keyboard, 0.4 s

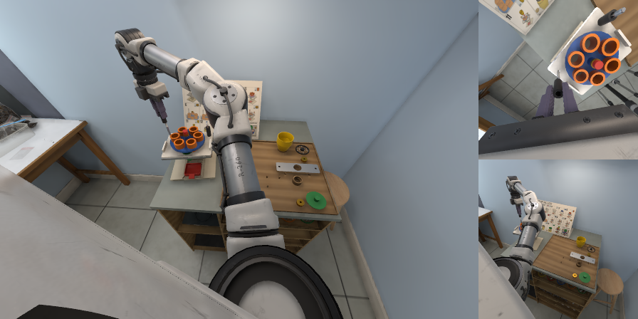R -301 339 544, 0 100 0, 84 -1 -55, 17. Base. Camera 1399, 0 74 67, 100 0 0

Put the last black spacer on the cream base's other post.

> f6 x8
